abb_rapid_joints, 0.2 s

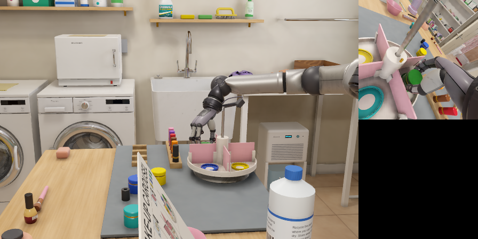R joints 119 112 60 72 -62 -69 -58, 307 -562 87, -2 16 -99, 97 25 2, 38, tips 13 13 104, 20 63 105, 6 64 105, -8 36 47. Torso joints 833. Base. Camera 835 512 486, -37 -89 -26, -93 38 1
MoveAbsJ [118.7,111.7,59.8,71.6,-61.7,-68.6,-57.5], vmax, fine, tool0;
g_MoveTo 37.8;
Set_thumb [12.7,13.3,104.5];
Set_index [20.4,63.2,105.3];
Set_middle [5.6,64.2,105.4];
Set_ring [-8.3,35.7,47.3];
Set_torso [832.6];
Set_base [0.0,0.0,0.0];

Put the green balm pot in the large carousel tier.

MoveAbsJ [119.2,111.7,58.2,71.2,-61.0,-67.5,-58.6], vmax, fine, tool0;
g_MoveTo 22.9;
Set_thumb [13.8,24.9,102.8];
Set_index [18.9,57.0,104.4];
Set_middle [5.5,57.9,104.1];
Set_ring [-8.3,35.7,47.2];
